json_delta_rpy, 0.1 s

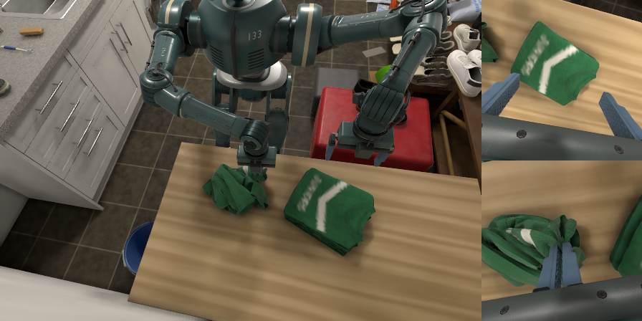R 438 116 933, -1 1 -100, -6 100 1, 5. L 445 366 1093, 0 0 -100, 0 100 0, 110. Base. Camera 837 200 1738, -46 -16 -87, -19 98 -8

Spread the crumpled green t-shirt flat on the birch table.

{"right": {"position": {"x": -0.7, "y": 0.3, "z": 1.0}, "rotation": {"roll": 0.1, "pitch": -0.1, "yaw": 0.2}, "grip": 0.06}}
